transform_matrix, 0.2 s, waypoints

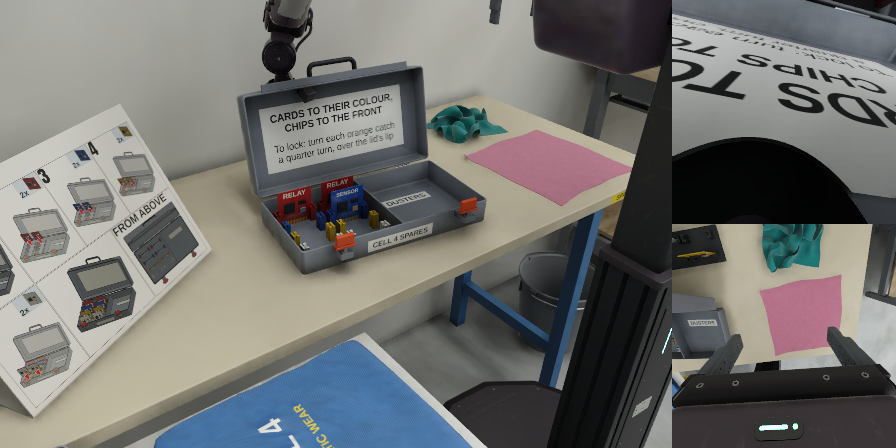R 417 -153 328, 0 0 -100, 0 -100 0, 110. L 540 342 74, -10 -1 -99, -5 100 0, 70. Base. Camera -532 871 638, 73 -44 -53, -52 -86 0
right matrix: 1.000 0.000 -0.003 0.417 0.000 -1.000 -0.001 -0.153 -0.003 0.001 -1.000 0.328; gripper: 0.110
left matrix: -0.994 -0.048 -0.100 0.540 -0.047 0.999 -0.007 0.342 0.101 -0.003 -0.995 0.074; gripper: 0.070
base: 0.000 0.000 0.000

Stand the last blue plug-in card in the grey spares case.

right matrix: 1.000 -0.001 -0.001 0.416 -0.001 -1.000 -0.001 -0.153 -0.001 0.001 -1.000 0.329
left matrix: -0.994 -0.054 -0.100 0.540 -0.053 0.999 -0.006 0.342 0.100 -0.001 -0.995 0.089; gripper: 0.065
